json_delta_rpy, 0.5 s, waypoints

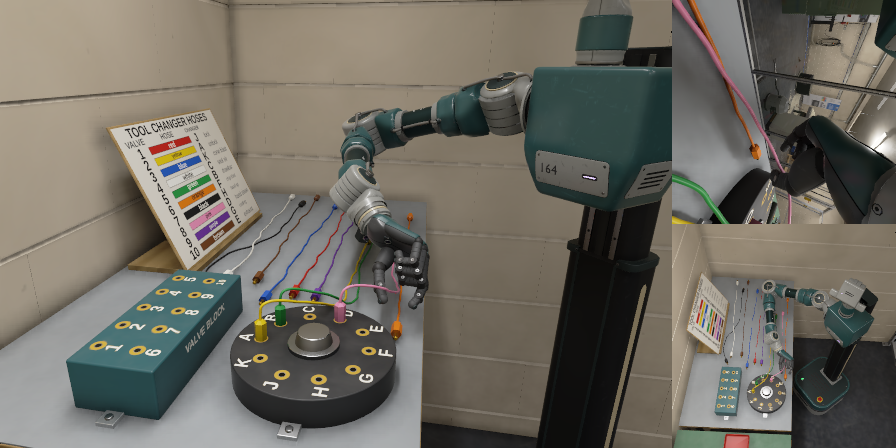R 408 -30 58, 55 61 -58, -77 63 -6, 18, tips 15 24 124, 15 70 125, 7 43 74, -10 40 66, -21 39 60. Base. Camera 808 504 404, -45 -83 -32, -88 47 1

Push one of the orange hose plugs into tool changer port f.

{"arm": {"position": {"x": -0.9, "y": 0.5, "z": -31.8}, "rotation": {"roll": -0.4, "pitch": -0.4, "yaw": 0.0}, "grip": 0.18, "thumb": {"thumb_x": 0.1, "thumb_y": -0.1, "thumb_z": 0.0}, "index": {"index_x": -0.3, "index_y": -0.1, "index_z": 0.0}, "middle": {"middle_x": 0.0, "middle_y": 0.0, "middle_z": 0.1}, "ring": {"ring_x": -0.1, "ring_y": -0.1, "ring_z": -0.1}, "little": {"little_x": 0.2, "little_y": 0.0, "little_z": -0.1}}, "base": {"forward": -0.1, "left": 0.0, "turn_left": 0.0}}
